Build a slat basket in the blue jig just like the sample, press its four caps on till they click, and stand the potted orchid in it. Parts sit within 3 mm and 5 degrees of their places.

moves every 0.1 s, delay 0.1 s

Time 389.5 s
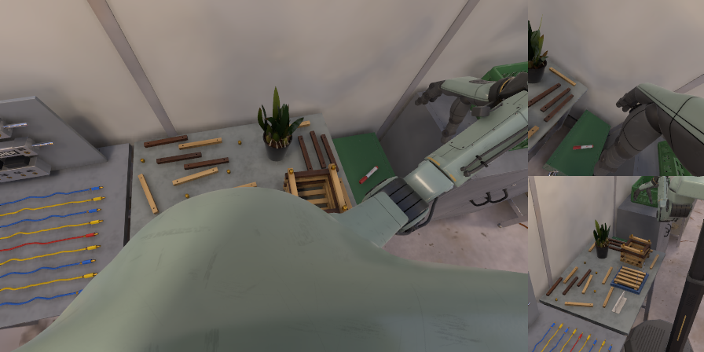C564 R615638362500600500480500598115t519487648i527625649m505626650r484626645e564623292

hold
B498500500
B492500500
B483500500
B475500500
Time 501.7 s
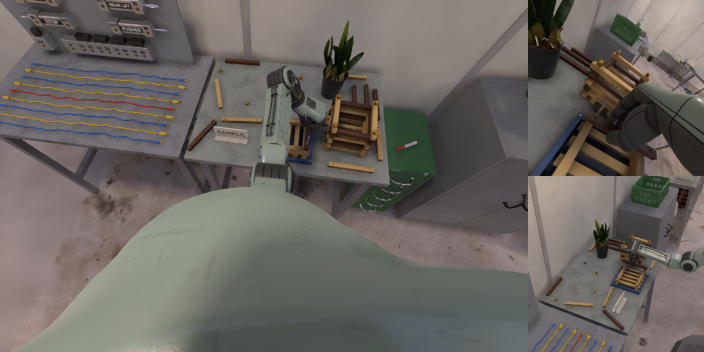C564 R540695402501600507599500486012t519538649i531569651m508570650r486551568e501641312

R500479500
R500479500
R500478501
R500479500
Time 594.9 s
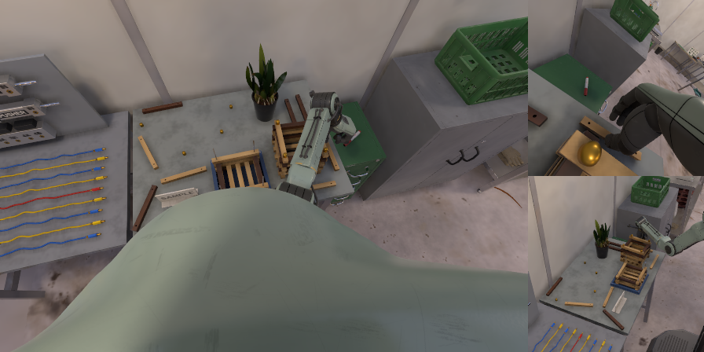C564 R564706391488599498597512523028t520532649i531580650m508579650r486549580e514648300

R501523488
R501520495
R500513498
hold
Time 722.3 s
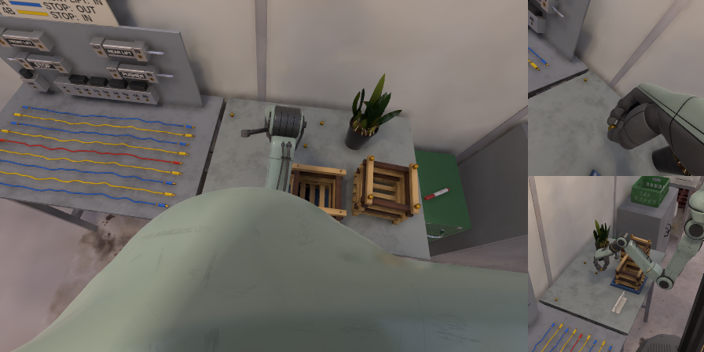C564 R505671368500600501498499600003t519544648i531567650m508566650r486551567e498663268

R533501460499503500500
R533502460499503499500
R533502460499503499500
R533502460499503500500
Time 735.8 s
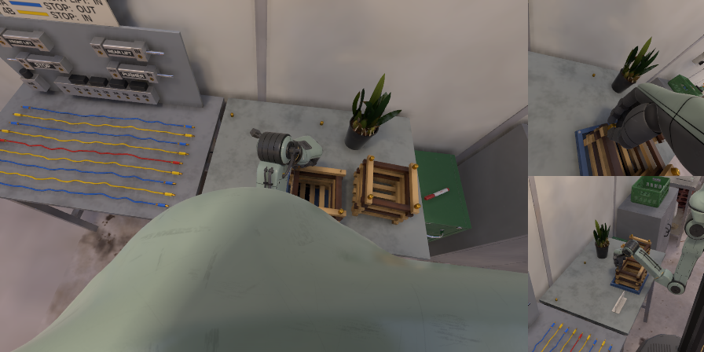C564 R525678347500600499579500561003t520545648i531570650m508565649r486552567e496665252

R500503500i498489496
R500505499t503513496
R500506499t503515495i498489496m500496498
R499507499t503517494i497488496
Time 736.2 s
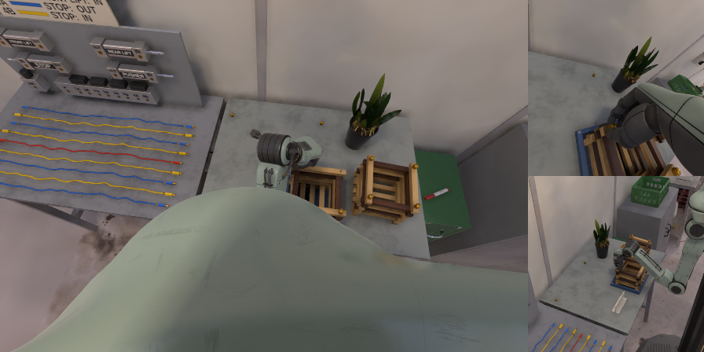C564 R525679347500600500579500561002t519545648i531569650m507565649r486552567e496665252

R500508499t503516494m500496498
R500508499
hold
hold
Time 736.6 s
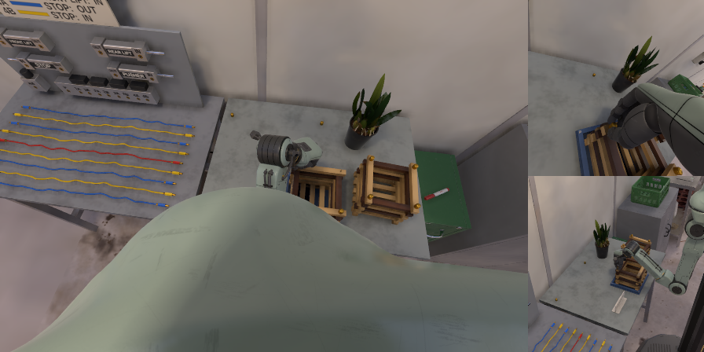C564 R525680347500600500579500561001t520546648i531570650m507563648r486552567e496665251

R500501499t502511496i498489496m500498499
R500497499t501504499i499496499m500499500
R501497500t500499500i499500500m500501500
Ri499500500
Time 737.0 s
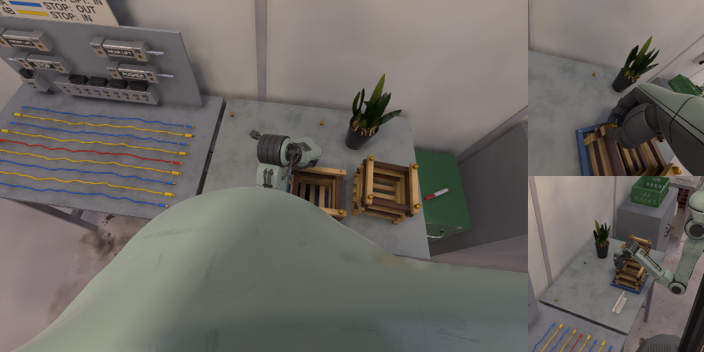C564 R524679346500600500579500561002t520546648i531571651m507564649r486552567e496665251

Rt500499500i500501500m500501500
R500496500m500501500
R501490502t500497500i500502499m500503500
R503485507500499500500t500493500i499505499m500511500r500498504
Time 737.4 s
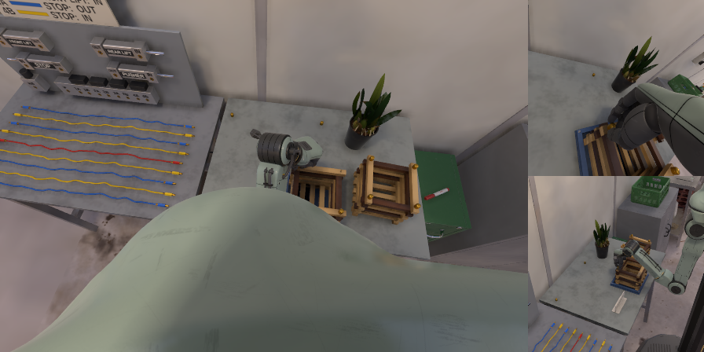C564 R525679347500600499579500561006t519544648i531573651m507565649r486552567e496665252

R511490522500496500500t500489500i499509499m500514500r500497507
R519499538500494500500t500490501i500507500m501512501r500497509
R523509545500493500500i500503500r500499507
R523515546501492500500r500500505
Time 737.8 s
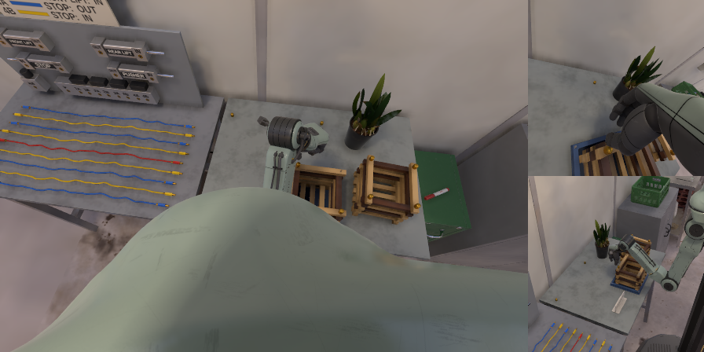C564 R530675359500600499575500566027t519534648i531581650m508579649r486549575e498664262

R523516545501492500500t500499500r500500503
R522516544501492500500r500500502
R522517544501492500500
R523517545502492499500r500500501
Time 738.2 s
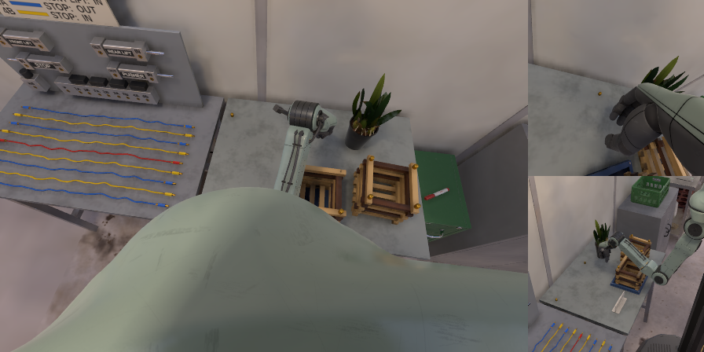C564 R540683379499600499567502575029t519532649i531581650m508580649r486549579e503660276

R523517546502493499500
R522517545501493500500
R522516543501493500500
R521515541502493499500
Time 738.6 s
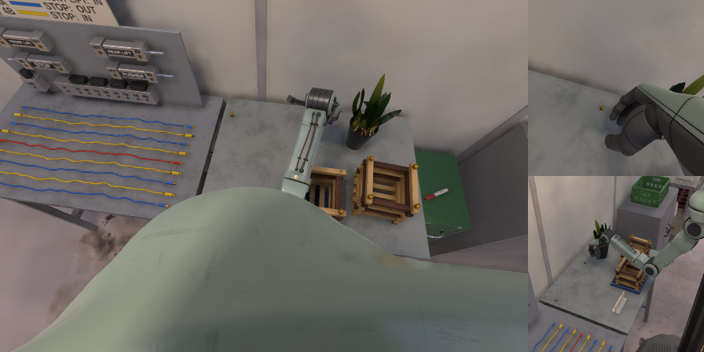C564 R550690399499600498558502582029t519532649i531580650m508580649r486549580e510654291

R519515537502493499500
R517514535502494500500
R515515531502495500500
R512521524502496499500
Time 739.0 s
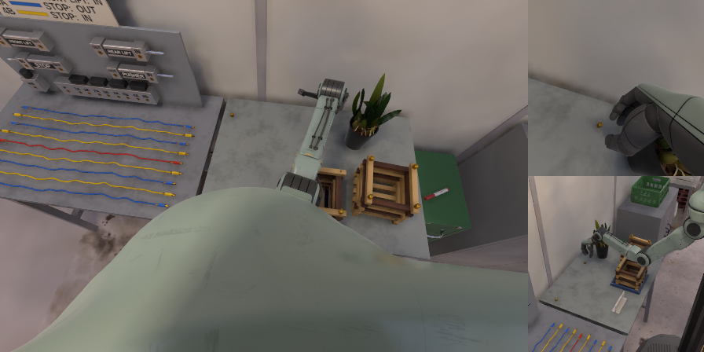C564 R558696415499600499549501587029t519532649i531580650m508580649r486549580e517644305

R508525515501497499500
R503522507
R500516502
R499509500
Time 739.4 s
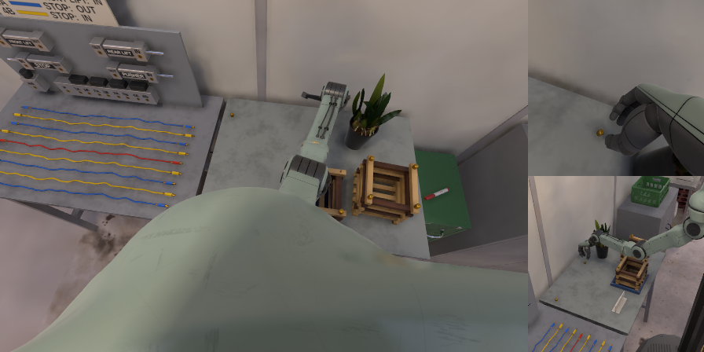C564 R561705421500600499546501589029t519532649i531580650m508580649r486549580e521636313

hold
R499500500501500500500
hold
hold
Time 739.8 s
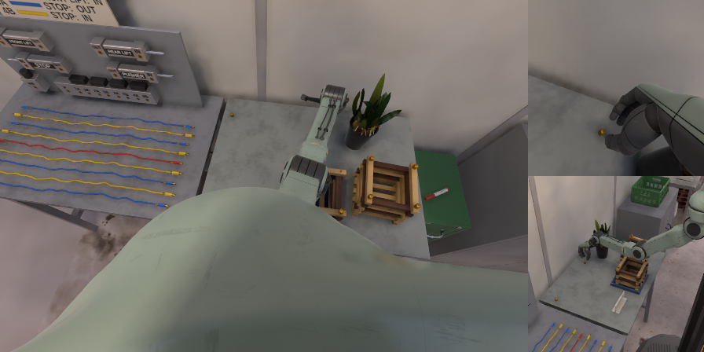C564 R561707421500600500546500589029t519532649i531580650m508580649r486549580e521636313

R500500500
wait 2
R498510501t500503500i500498500m500498500
R495520502t500505500i500495500m500496500
R496522501t500505500i500495500m500496500
R498518500t500505500i500495500m500496500
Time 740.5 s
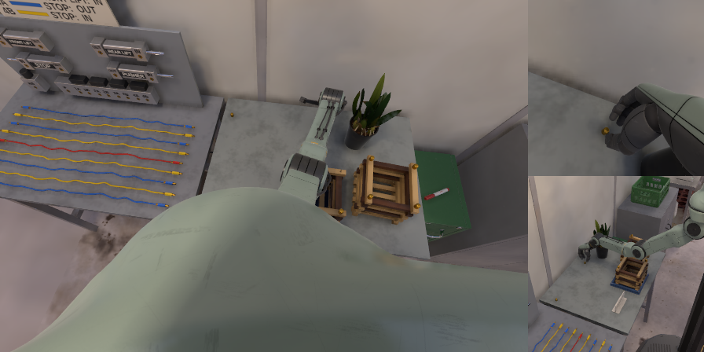C564 R560710421500600500546500589027t519533649i531580650m508579649r486549580e521635314

R500510500t500504500i500495500m500496500
Rt500504500i500495500m500496500
Rt500504500i500495500m500496500
Rt500504500i500494500m500495500
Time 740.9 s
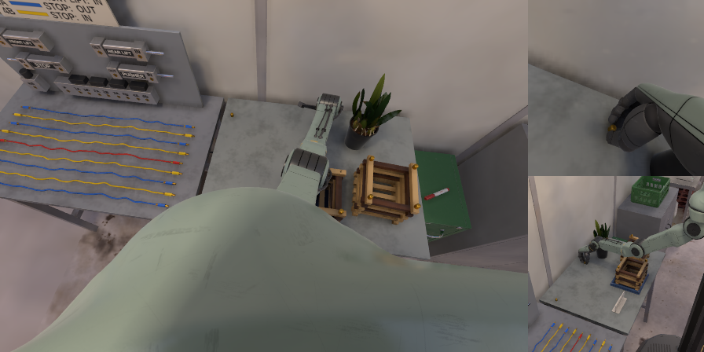C564 R560717421500600500546500589015t519539649i531573650m508574650r486549580e521633316

Rt500505500i500494500m500495500
Rt500500499i500499500m500495500
Rt500499499m500495500
Rt501504499i499496499m500499500
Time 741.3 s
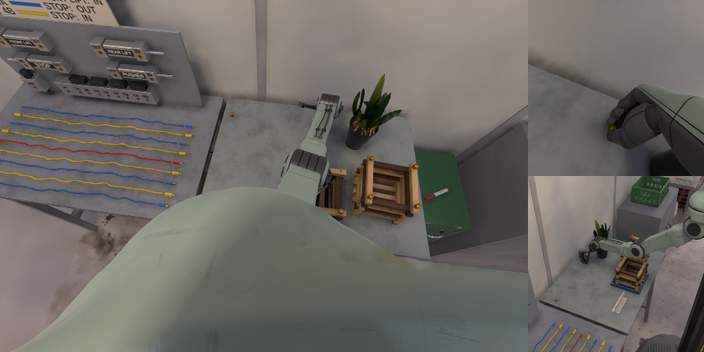C564 R560716421500600500546500589007t519542649i531568651m508568650r486549580e521633315

Rt501510498i499494498m500499499r500500498
Rt501512497i499493498r500500496
Rt501511497m499498498
Rm499497498r500500496
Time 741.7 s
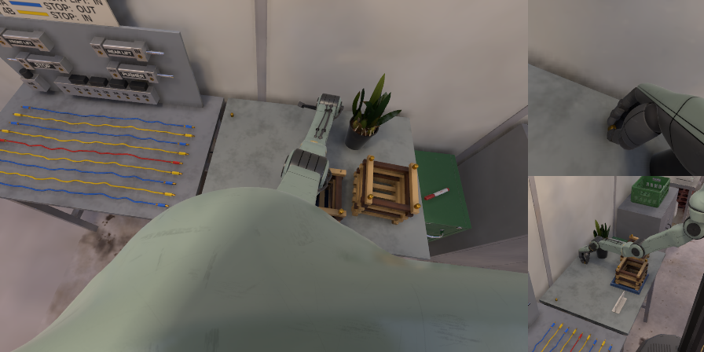C564 R560716421500600500546500589006t519542649i531567650m509567650r486549579e521633316

R500498500t502509498r500500497
R500486499r500500497
R499472498i498493498m500497499r500501497
R497467493500498500500t502509498r500501497
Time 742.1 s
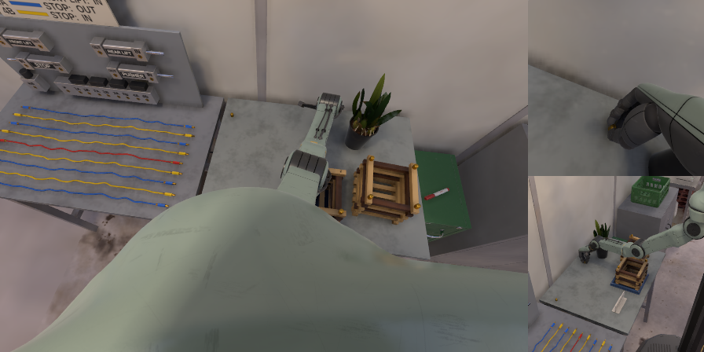C564 R560716421500600500546500589004t518544648i531567650m508567649r486549574e521635314

R494468488500497500500t503511497i498492497m500496499r500501497
R493470484499497501500r500501497
R490475478499495501500r500501497
R487480472499493500500m500497498r500501498
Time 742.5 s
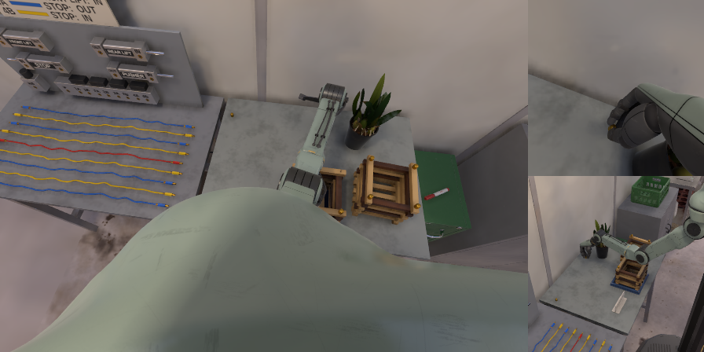C564 R558700416500600500543500590004t518544649i531567650m508567649r486550570e518642307

R485484467499492500500r500501499
R483485461499491501500
R483486456499490501500
R486485452499489501500
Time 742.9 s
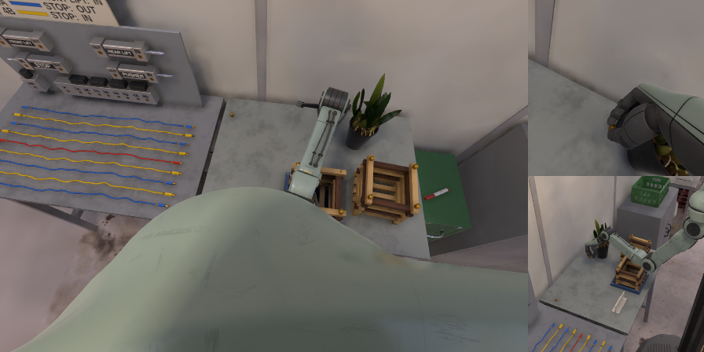C564 R551692402500600501533499594004t519544649i531567650m508567649r486551568e514652293

R491485451499489501500
R497485450499489501500
R502485450499488501500
R509485451499488501500
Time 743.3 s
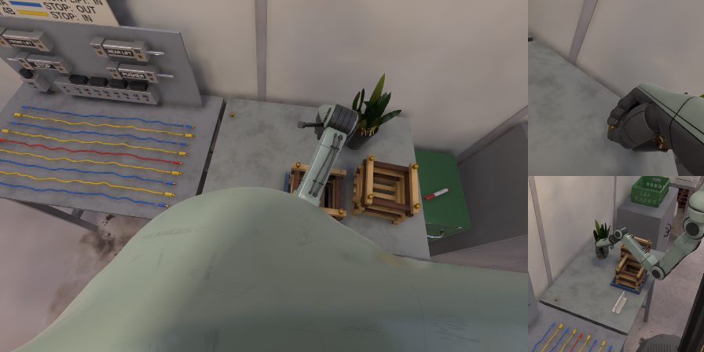C564 R548685381500600501517499599004t519544649i531567650m508567649r486551568e511659278

R514485452498489501500
R518485452498489501500
R520486454499490500500
R518488460499491500500
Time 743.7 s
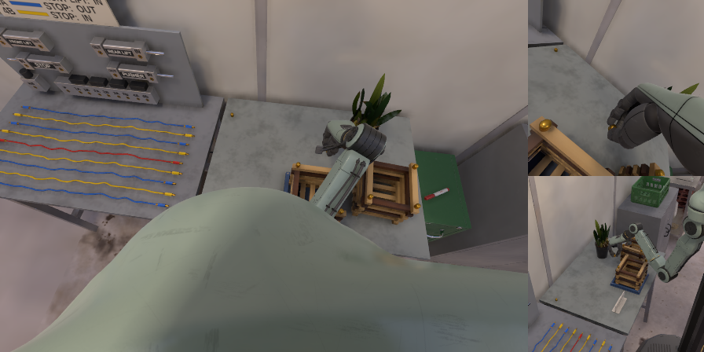C564 R553678359500600501500499600004t519544649i531567650m508567649r486551568e512661268

R515489467498492501500
R512492476498494501500
R508495485499497500500
R504498493
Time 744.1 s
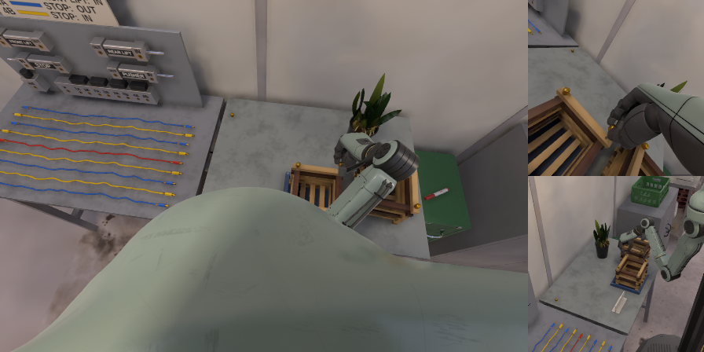C564 R560674344500600501488499599004t518544649i531567650m508567649r486551568e515662265

R501500499499499500500
Rt504512496i498491497m500498499
hold
R500500500
